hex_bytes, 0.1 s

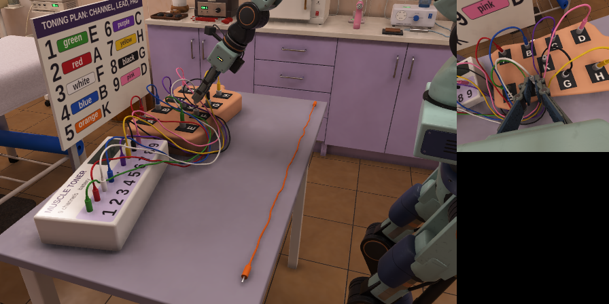R -87 417 1088, -53 83 19, 35 1 94, 11. Base. Camera 549, 0 49 87, 100 1 0

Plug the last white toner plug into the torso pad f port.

7F1800816800800800F69800800800
